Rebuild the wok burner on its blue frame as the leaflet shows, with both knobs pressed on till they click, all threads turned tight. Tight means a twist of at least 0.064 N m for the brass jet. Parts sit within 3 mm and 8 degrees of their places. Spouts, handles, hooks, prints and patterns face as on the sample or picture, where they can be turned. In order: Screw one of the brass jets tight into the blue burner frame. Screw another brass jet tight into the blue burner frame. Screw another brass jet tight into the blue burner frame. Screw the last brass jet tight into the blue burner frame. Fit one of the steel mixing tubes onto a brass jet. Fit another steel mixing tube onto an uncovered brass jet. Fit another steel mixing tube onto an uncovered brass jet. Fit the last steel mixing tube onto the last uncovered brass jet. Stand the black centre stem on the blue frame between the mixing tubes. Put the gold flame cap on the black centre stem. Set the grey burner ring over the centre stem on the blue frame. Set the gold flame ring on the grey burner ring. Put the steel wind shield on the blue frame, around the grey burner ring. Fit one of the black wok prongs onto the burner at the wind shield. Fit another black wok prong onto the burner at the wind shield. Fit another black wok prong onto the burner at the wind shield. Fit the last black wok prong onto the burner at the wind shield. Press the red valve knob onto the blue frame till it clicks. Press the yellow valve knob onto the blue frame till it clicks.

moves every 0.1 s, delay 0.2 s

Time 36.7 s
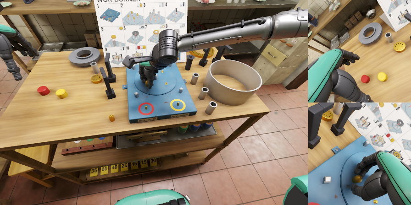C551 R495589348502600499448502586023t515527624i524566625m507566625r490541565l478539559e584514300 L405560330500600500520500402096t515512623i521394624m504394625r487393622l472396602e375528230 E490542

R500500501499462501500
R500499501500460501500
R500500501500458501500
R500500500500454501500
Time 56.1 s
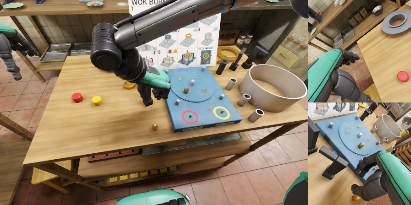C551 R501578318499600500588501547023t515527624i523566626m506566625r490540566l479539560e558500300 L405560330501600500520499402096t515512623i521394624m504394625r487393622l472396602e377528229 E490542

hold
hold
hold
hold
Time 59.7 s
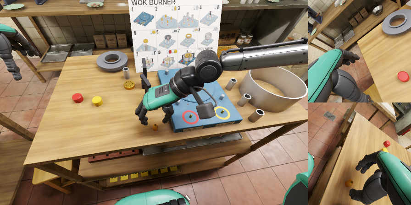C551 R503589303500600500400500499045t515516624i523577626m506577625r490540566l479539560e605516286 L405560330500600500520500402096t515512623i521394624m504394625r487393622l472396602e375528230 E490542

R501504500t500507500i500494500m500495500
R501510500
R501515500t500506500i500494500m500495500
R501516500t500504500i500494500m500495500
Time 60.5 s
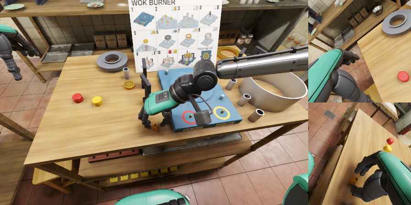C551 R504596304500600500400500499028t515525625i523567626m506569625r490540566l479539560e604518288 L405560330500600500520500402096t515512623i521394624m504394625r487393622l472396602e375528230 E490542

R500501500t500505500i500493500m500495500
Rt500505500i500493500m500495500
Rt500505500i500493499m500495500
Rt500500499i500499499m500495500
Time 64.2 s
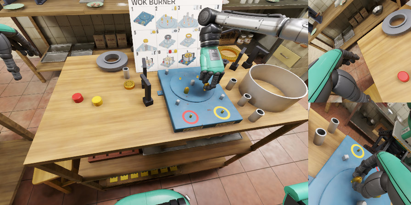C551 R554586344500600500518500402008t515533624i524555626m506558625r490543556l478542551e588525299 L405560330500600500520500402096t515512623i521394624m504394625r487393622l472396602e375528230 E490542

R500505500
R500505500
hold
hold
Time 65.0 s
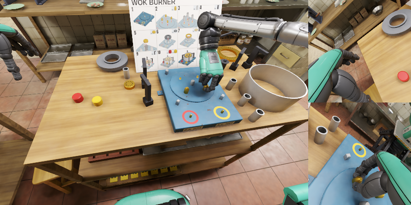C551 R554588344500600500518500402008t514533625i523555626m506558625r490543556l478542551e588526300 L405560330500600500520500402096t515512623i521394624m504394625r487393622l472396602e375528230 E490542

R498501501500530500500m500489495
R498501501500542500500
R498501501500551500500e528502482
R498501501501556500500
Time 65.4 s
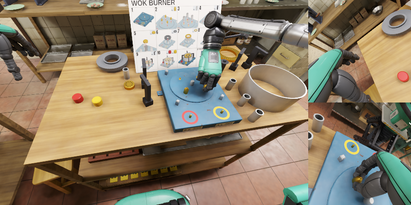C551 R554589344500600499485499401008t514534624i523556626m506558625r490543556l478542551e590527299 L405560330500600500520500402096t515512623i521394624m504394625r487393622l472396602e375528230 E490542

R499501502501556500500
R499501502500556500500e538502466
R499501502500557500500
R499501503500557500500
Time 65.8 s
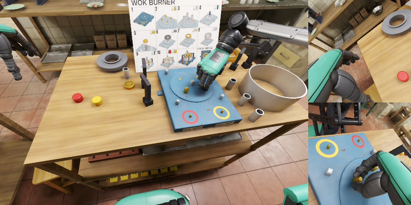C551 R554589344500600500421500438008t515534624i523556626m506558625r490543556l478542551e603528290 L405560330500600500520500402096t515512623i521394624m504394625r487393622l472396602e375528230 E490542

R500501503501557500500e531500458
R500501503501556499500
R500501502501554500500t501525490i497483493m499490496
R501501502501551500500
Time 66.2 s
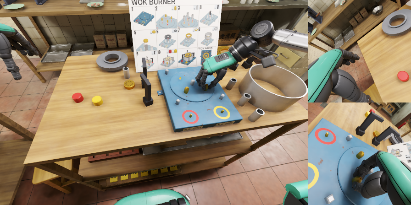C551 R554588344500600499401500512008t516533625i523556626m506558625r490543556l478542551e617528275 L405559330500600500520500402096t515512623i521394624m504394625r487393622l472396602e375528230 E490542

R501501502501548500500
R501501502500546499500
R501501502500545499500
R502501502500546499500
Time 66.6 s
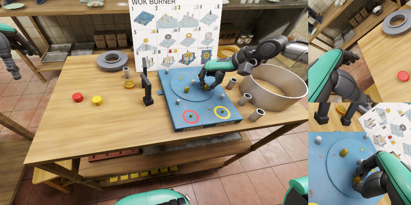C551 R554588344500600500431500572008t515533625i523556626m506558625r490543556l478542551e623529263 L405559330500600500520500402096t515512623i521394624m504394625r487393622l472396602e376528230 E490542

R502501502501548499500e494492515
R502501501501551499500
R502501501500554499500
R502502501500556499500
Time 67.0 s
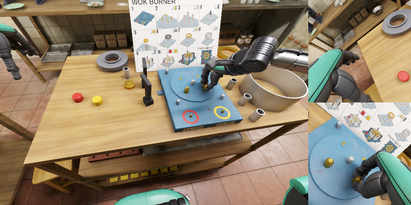C551 R554588344500600500488500599008t515533625i523556626m505558625r490543556l478542551e623529264 L405560330500600500520500402096t515512623i521394624m504394625r487393622l472396602e376528230 E490542

R502501500499556499500t500525490
R502501500499556499500e464492544
R502501500499556499500
R502501499499556498500e463498535
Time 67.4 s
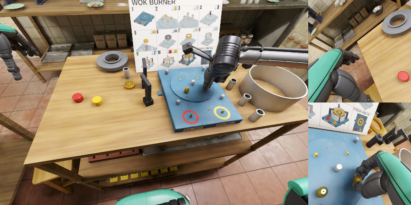C551 R554588344499600501561500580008t515533625i522555626m505557625r490543556l478542551e614525279 L405560330500600500520500402096t515512623i521394624m504394625r487393622l472396602e376528230 E490542

R501501498499556499500e463497530
R501502498499556499500e463487525
R501502498499556499500e465483520
R500501498499554499500e469484515
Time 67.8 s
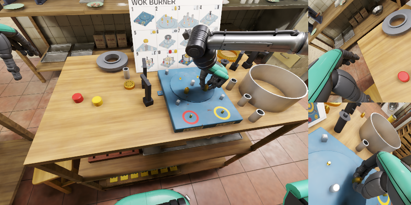C551 R554589344500600501599500514008t513533624i522555625m505558625r490543556l478542551e599523293 L405560330500600500520500402096t515512623i521394624m504394625r487393622l472396602e376528230 E490542

R500501498499538500500
R499501498499518501500
hold
R499501498500500501500
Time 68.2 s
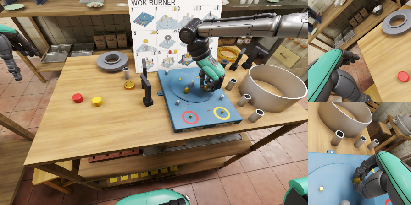C551 R554589344501600500588499453008t513533624i522554625m506558625r490543556l478542551e587518299 L405560330500600500520500402096t515512623i521394624m504394625r487393622l472396602e375528230 E490542

hold
R500499499500500500500
hold
hold
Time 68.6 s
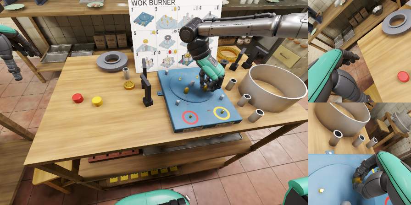C551 R554589344501600500588499452008t513533624i522555625m506558625r490543556l478542551e587518299 L405560330500600500520500402096t515512623i521394624m504394625r487393622l472396602e375528230 E490542

hold
R500499499500500500500
hold
hold
hold
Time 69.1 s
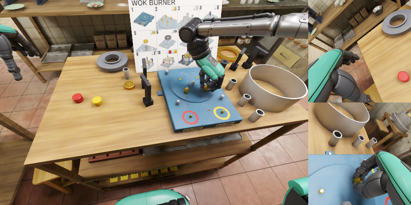C551 R554589344503600500587498451008t513533624i522554625m505558625r490543556l478542551e586518299 L405560330500600500520500402096t515512623i521394624m504394625r487393622l472396602e375528230 E490542

R499500499500498502500t503521493i498488495m500492496
R498501498500496503500t501508498i500495498m500497499
R498501498500493502500t500499500i500501500m500501500
R497501498500489501500t499499500
R498501498499479501500t499498500i499501500m500502500
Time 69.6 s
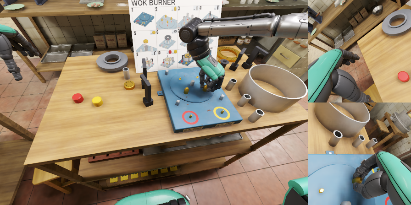C551 R554589344501600500588499452009t513532625i523555626m505558625r490543556l478542551e587518299 L405560330500600500520500402096t515512623i521394624m504394625r487393622l472396602e375528230 E490542

R498501498499467502500t499498500i499501500m500502500
R499501498500454502500t500496499i499505499m500505500r500500501l500500501e518491488
R499501499500446502500t501495500i500510499m500507500r500498504l501498503
R499500499500441501500t502497500i501510499m501505500r500499503l501497504
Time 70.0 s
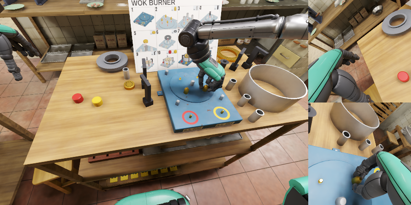C551 R554589344501600500597499477014t513530625i523558626m505560625r490543556l478542551e589517298 L405560330500600500520500402096t515512623i521394624m504394625r487393622l472396602e375528230 E490542

R500500499500440501500t502500500i501505500r500498506l500499504
R500500499500440501500t501501500i501500500r500500504l500500503
R500499500500441502500r500500504l500500503e545522457 Le500501500
R500499500500441502500r500500502
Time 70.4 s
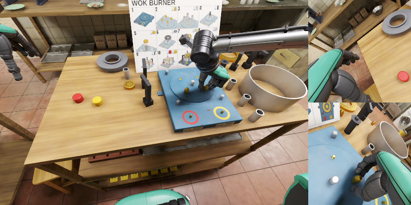C551 R554589344501600500585499553026t515526624i523569625m506567625r490541560l478540555e602516289 L405560330500600500520500402096t515512623i521394624m504394625r487393622l472396602e376528230 E490542

R501499500501442501500i500499500r500500502l500500502
R500499500501444501500
R500499500501447502500r500499501l501500501
R500499500500450502500r500499501
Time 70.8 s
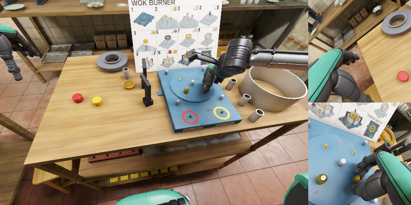C551 R554589344501600499520501598025t515527625i524567625m506567625r490541564l478540558e618524272 L405560330500600500520500402096t515512623i521394624m504394625r487393622l472396602e375528230 E490542

R501499501500453502500l501499501
R501499502500456502500
R501499502500457502500
R500498501500457502500
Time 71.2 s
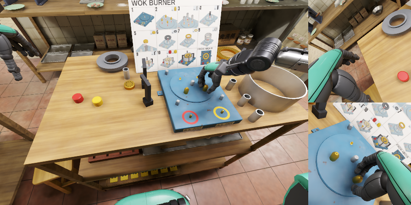C551 R554590343501600499451501587024t515527625i524566625m506567625r490540566l479539559e623528262 L405560330500600500520500402096t515512623i521394624m504394625r487393622l472396602e375528230 E490542

R499499501501455502500
R500499501501451502500e485492529
R500499501500447501500
R499498501500444501500
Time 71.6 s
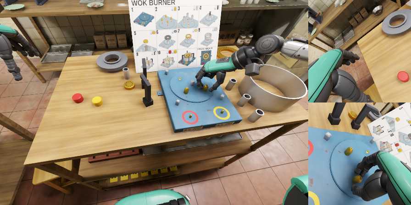C551 R554589344501600500410501544024t515527625i524566625m506567625r490540566l479539560e621528267 L405560330500600500520500402096t515512623i521394624m504394625r487393622l472396602e375528230 E490542

R499501500500442501500
R499500500500441501500e462498543
R500500500500441501500
R500500500500441500500e458497535
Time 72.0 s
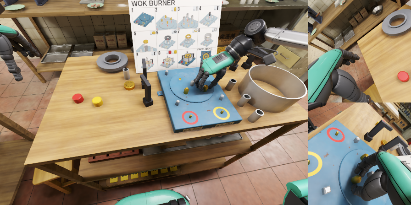C551 R554590344500600500405500470024t515527625i524566625m506567625r490540566l479539560e611526282 L405560330500600500520500402096t515512623i521394624m504394625r487393622l472396602e375528230 E490542

R500500499500441500500
R500500499500441499500e463497524
R500500500500441499500
R500500500501441499500e476491512
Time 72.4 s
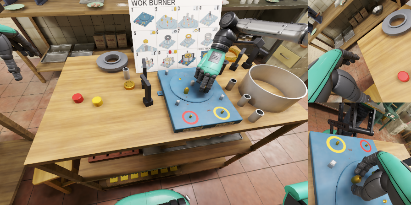C551 R554589344499600500457499410024t515527625i524566625m506567625r490540566l479539560e595525295 L405560330500600500520500402096t515512623i521394624m504394625r487393622l472396602e375528230 E490542

R500499500501446500500
R501499500500465499500
R501499500500486499500
hold
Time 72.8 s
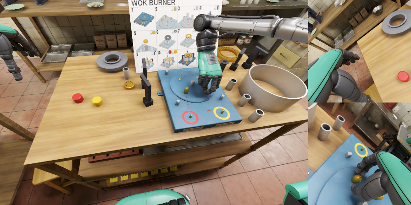C551 R553589344499600500535500406024t515527625i524566625m506567625r490540566l479539560e586523300 L405560330500600500520500402096t515512623i521394624m504394625r487393622l472396602e376528230 E490542

hold
Rt500501500m500499500
R500500500500501500500t500506500i500496500m500495500
R501500500500503500500m500495500
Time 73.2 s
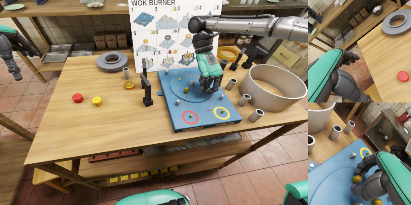C551 R553589344500600499546499411024t515527625i524566625m506567625r490540566l479539560e585522301 L405560330500600500520500402096t515512623i521394624m504394625r487393622l472396602e375528230 E490542

R501500500500506500500t500505500i500496500m500495500
R501499500500510500500t500503500i500496500m500496500
R500499500500519500500t501506499i500499500m500498499l500500499
R500500500500530500500t502515495i499495498m499494497r500500498l500500498e506503497
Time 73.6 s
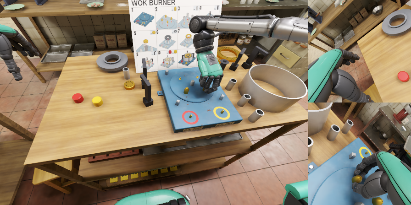C551 R554589344500600499541499409014t515532625i524562625m506561626r490540566l479539560e585523301 L405560330500600500520500402096t515512623i521394624m504394625r487393622l472396602e375528230 E490542

R501500500500542499500t502518493i499493497m499492496r500500497l501500497
R501500499500552499500t502515494m500493497r500500497
R501499499500557499500t502517494i498491497m500492497r500500497l501500497e529503484
R501499499500558500500t503519493i498490497m500491496r500500497
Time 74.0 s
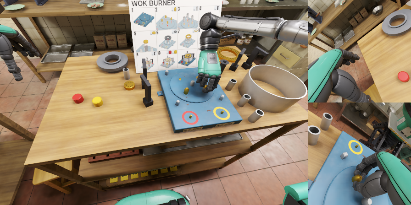C551 R554590344500600500505500400010t515535624i524561625m506559625r490540564l479539558e587524300 L405560330500600500520500402096t515512623i521394624m504394625r487393622l472396602e375528230 E490542

R501499499500558500500t503521492r500500497l500500498
R500499499500558500500r500500497l500500498e541498465
R500499498500558500500t503519493l500500498
R500499498501558500500t502518494i498491497m500492497r500501498l500501498
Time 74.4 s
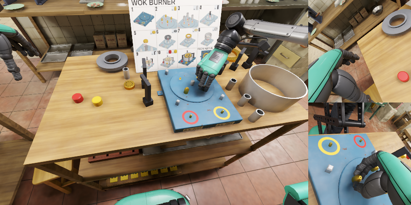C551 R554589344500600499425500434009t515535624i524560625m506559625r491540560l479539555e601526292 L405560330500600500520500402096t515512623i521394624m504394625r487393622l472396602e375528230 E490542

R500499498501558499500t502517494
R499499499500557499500t502516494i499492497m500493497r499501498l500501499
R499499499500553500500t502515495i499493498m499494498r499501499l500501499
R499499499501549500500t502514496
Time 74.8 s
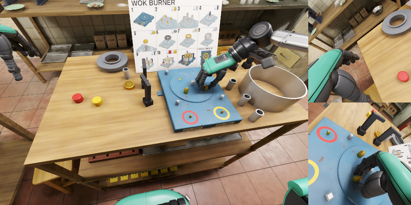C551 R554590344501600500400501509009t514535624i524560625m506559625r491540558l479540552e616526276 L405560330500600500520500402096t515512623i521394624m504394625r487393622l472396602e375528230 E490542

R499499499501547499500i498494498m500495498r500502499l500501499
R499499499500545499500t502513496l500501499
R499499499500545500500t502511497i499495499m500497499
R498500499501546500500t502509497i499496499
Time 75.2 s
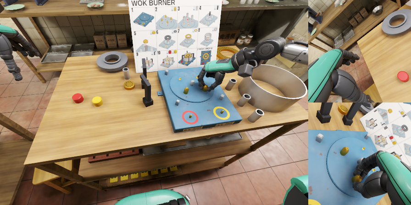C551 R554590344501600500423501564009t514535624i524560625m506558625r490541557l478541551e623529263 L405560330500600500520500402096t515512623i521394624m504394625r487393622l472396602e375528230 E490542

R499499500501547499500m500497499
R499499500500550499500t502507498i499497499m500498499
R499500501500554499500
R499500501500557498500
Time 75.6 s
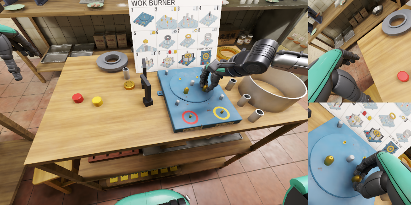C551 R554589344500600500485500599010t514534624i524560625m506559625r490543556l478542551e623529263 L405560330500600500520500402096t515512623i521394624m504394625r487393622l472396602e375528230 E490542

R499499500500558498500t502509498e465488550
R499499500500559498500t502510497i499496499
R499499501499559498500m500497499e459490544
R499499501499558498500t502509497
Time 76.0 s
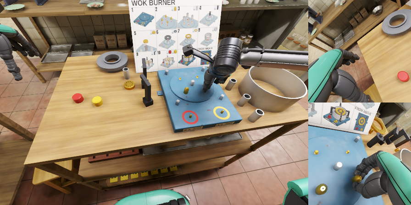C551 R554589343499600501559500581010t514534624i524560625m506559625r490543556l478542551e614525278 L405560330500600500520500402096t515512623i521394624m504394625r487393622l472396602e375528230 E490542

R500499501499558498500e460494532
R500500500499558498500e460488527
R500499500499558499500e463482521
R500499500499546499500t503510497i499496498e473485513
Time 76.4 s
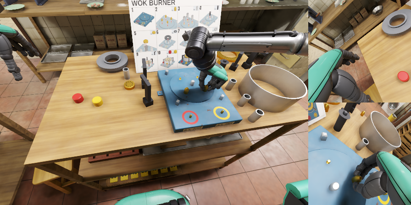C551 R553589344500600501599500513010t514534624i523560625m506559625r490543556l478542551e598523293 L405560330500600500520500402096t515512623i521394624m504394625r487393622l472396602e375528230 E490542

R500499500499525499500t503511497
Ri499495498m500496498
R501499500t503513496i499493498m500495498
Rt502514496
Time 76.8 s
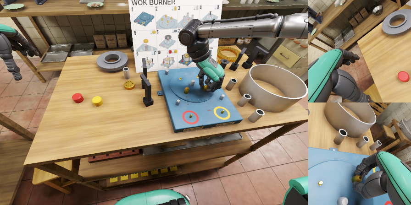C551 R553589344501600500592500462010t514534624i523560625m506559625r490543556l478542551e588518299 L405560330500600500520500402096t515512623i521394624m504394625r487393622l472396602e376528230 E490542

Rt502511496i499495498m500496498
R501499500500499500500t501504499i500498499m500499499
R501499500500498500500t500499500i500501500m500501500
R501499500500495500500t500499500i500502500m500502500
R500500500500490500500t500498500i500502500m500502500
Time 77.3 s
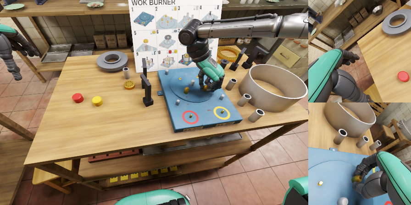C551 R554589344501600500593499462010t514534624i524560625m506559625r490543556l478542551e587518299 L405560330500600500520500402096t515512623i521394624m504394625r487393622l472396602e376528230 E490542

R500500499500479501500t500498500i500503500m500503500
R500500499500468501500t501496500i500504500m500506500r500499501l500499501e511491492
R501500499500456501500r500497503
R500499499500447500500r500498506l501498505
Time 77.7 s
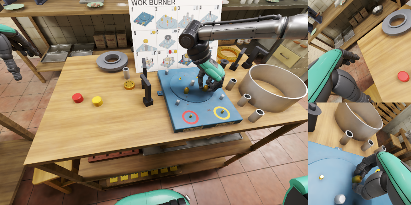C551 R554589344500600500598500482017t514531624i524563625m506562625r490542556l478542551e589517298 L405560330500600500520500402096t515512623i521394624m504394625r487393622l472396602e375528230 E490542

R500500499500442500500l501499504e534496474
R500500499500441501500t500499500r500500503e542507467
R500500499500441501500r500500502l501499503e547521460
R501500500500441501500r500500502
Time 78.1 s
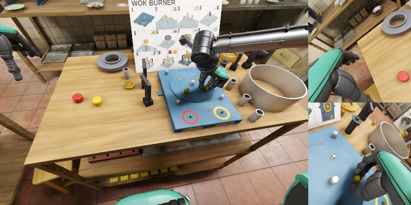C551 R554590344501600500584500554023t515528624i524566625m506567625r490540562l479540555e599514291 L405560330500600500520500402096t515512623i521394624m504394625r487393622l472396602e375528230 E490542

R501499500501441501500r500500502l500499502
R501498500501442502500r500500502l500500502
R501499500501446502500r500500502
R501499501500450501500e513510473
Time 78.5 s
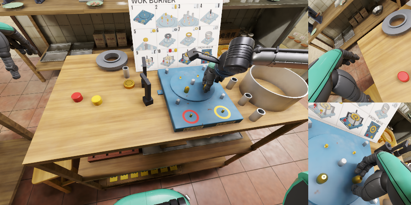C552 R554589343501600500518500598024t515527624i524566625m506567625r490540564l479539558e617522273 L405559330500600500520500402096t515512623i521394624m504394625r487393622l472396602e375528230 E490542

R501500501500453501500
R501500501500455502500
R502501501499456502500
R501499502500456501500
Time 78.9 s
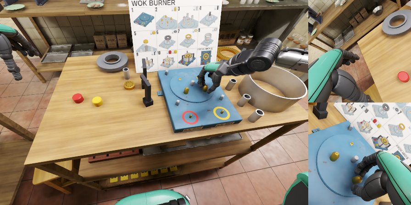C551 R554590343501600500450500587024t515527624i524566625m506567625r490540566l479539559e623528262 L405560330500600500520500402096t515512623i521394624m504394625r487393622l472396602e375528230 E490542

R501499501500455501500
R500499501500453502500
R500499501500448502500
R499499501500443501500
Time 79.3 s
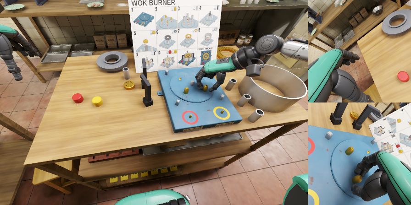C551 R554590344501600500409500542024t515527624i524566625m506567625r490540566l479539559e622527266 L405560330500600500520500402096t515512623i521394624m504394625r487393622l472396602e375528230 E490542

R499499501500441501500
R499500500500440501500
R500500500500440501500
R500500500500440500500e458499537
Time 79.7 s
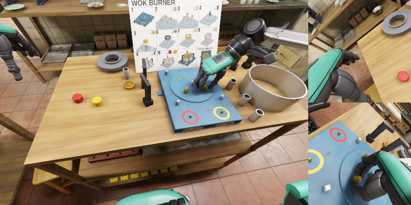C551 R554589344499600500406500465024t515527624i524566625m506567625r490540566l479539559e612526280 L405560330500600500520500402096t515512623i521394624m504394625r487393622l472396602e375528230 E490542

R500500500500441499500e458494532
R500500500500441499500
R500500500500440499500e467495519
R500500500500447499500
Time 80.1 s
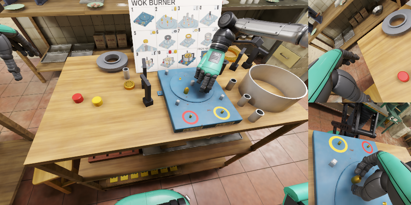C551 R554589344499600500462499408024t515527624i524566625m506567625r490540566l479539559e596526295 L405560330500600500520500402096t515512623i521394624m504394625r487393622l472396602e375528230 E490542

R501499500500468499500
R502500500500488499500
hold
R501500500
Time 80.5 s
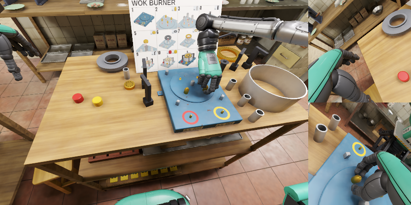C551 R554589344499600499520499402024t515527624i524566625m506567625r490540566l479539559e587525300 L405560330500600500520500402096t515512623i521394624m504394625r487393622l472396602e376528230 E490542

Rt500501500i500501500
Rt500505500i500497500m500496500
R500499500501502500500
R500499500501505500500t500505500m500496500
R501499500500508500500t500504500i500497500m500496500
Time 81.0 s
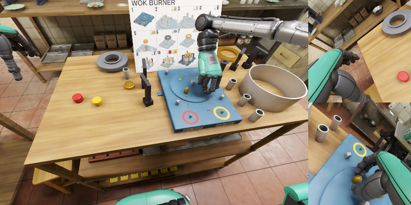C551 R554590344500600499521499402022t515529624i524566625m506566625r490540566l479539559e587525300 L405560330500600500520500402096t515512623i521394624m504394625r487393622l472396602e375528230 E490542

R501500500500516500500m500496500
R500500500500526500500t500499500i500497501e509500495
R500500499500539499500t501506498i500499500m500498499
R501500499500551499500t502515495i499496498m500495497r500500498l500501498
